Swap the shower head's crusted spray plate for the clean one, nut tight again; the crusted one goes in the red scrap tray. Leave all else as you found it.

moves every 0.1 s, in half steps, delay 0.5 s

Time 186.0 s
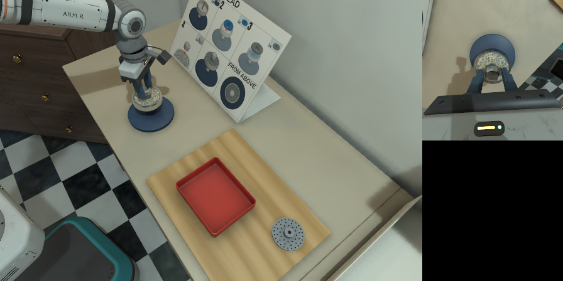C556 R449651392500600501451501413038e390551333

R500498500500616502500
R500498500500616502500
R500500500500616500500
R500500500500616500500
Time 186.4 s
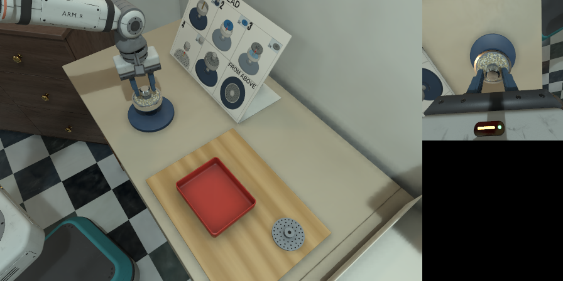C556 R449651392501600501402501479038e390551333

R500500500500616500500
R500500500500618500500
R500500500500616500500
R500498500502616500500
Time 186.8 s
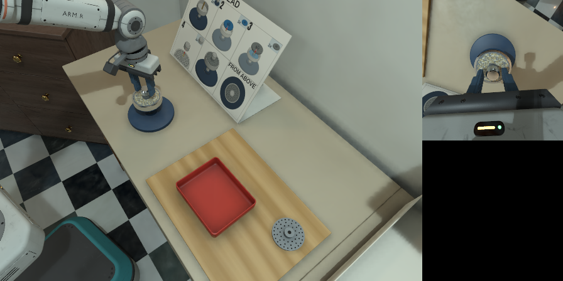C556 R449651392500600500419500558038e390551333

R500498498502616500500
R500500498500616500500
R500500500500616500500
R500500502500616500500
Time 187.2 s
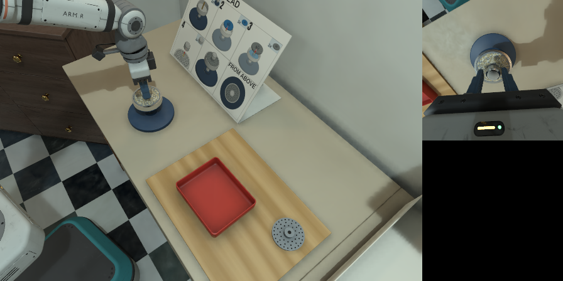C556 R449651392501600500490500599038e390551333

R498498500500610500500
R500500500500570500500
R500500500502528500500
hold
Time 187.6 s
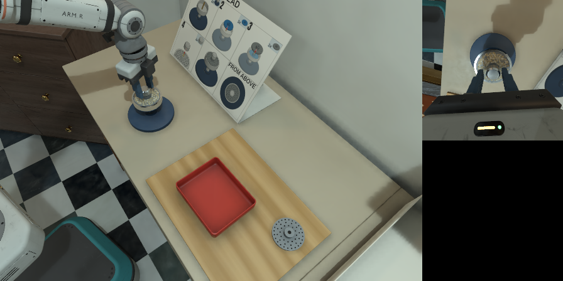C556 R449651392501600500566499575038e390551333

R500498498500500500462
hold
R500500500
hold
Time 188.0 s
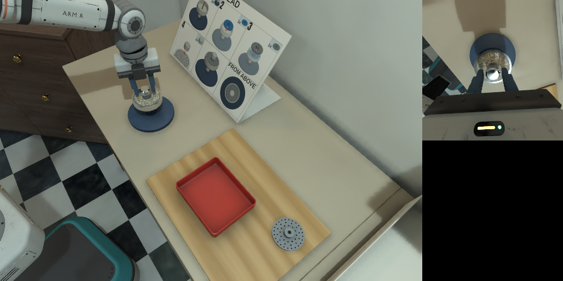C556 R449651392501600500598499522038e390551333

hold
hold
hold
hold
